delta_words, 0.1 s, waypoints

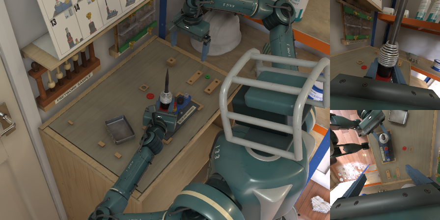R 111 876 1014, 1 100 0, -80 1 60, 110. L 45 1069 955, 23 9 97, 97 0 -23, 34. Base. Camera 2101, 3 76 65, 100 -4 0

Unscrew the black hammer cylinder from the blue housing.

R right 1 up 1 tipaway 0 L left 6 ccw 42 tipright 1 close 9 B500500500
